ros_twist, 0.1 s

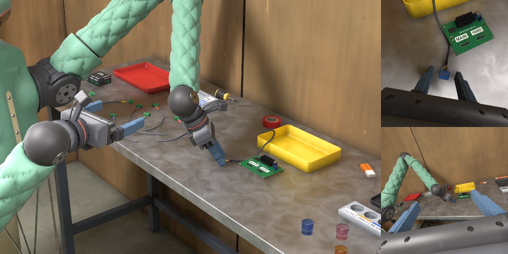R 715 13 321, -19 98 -7, 98 18 -10, 110. L 620 446 19, 36 37 -86, 72 -70 -1, 46. Camera 1746 -749 888, -66 62 -43, 69 72 -1

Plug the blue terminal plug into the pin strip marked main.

right_twist: {linear: {x: 0.000, y: 0.000, z: 0.000}, angular: {x: 0.00, y: 0.00, z: 0.00}}
right_gripper: {position: 0.110}
left_twist: {linear: {x: 0.000, y: 0.000, z: 0.000}, angular: {x: 0.00, y: 0.00, z: 0.00}}
left_gripper: {position: 0.006}
